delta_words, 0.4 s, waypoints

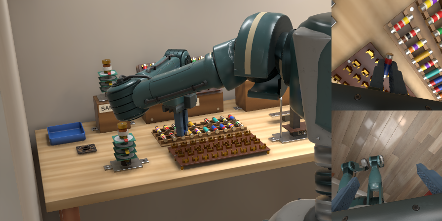R 755 359 1093, 0 100 0, 87 0 -49, 110. L 7 593 1475, 1 100 0, 56 0 83, 11. Base. Camera 648, -2 34 94, 100 7 0

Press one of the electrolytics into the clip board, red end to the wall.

R right 0 L left 16 down 3 near 38 cw 37 close 10
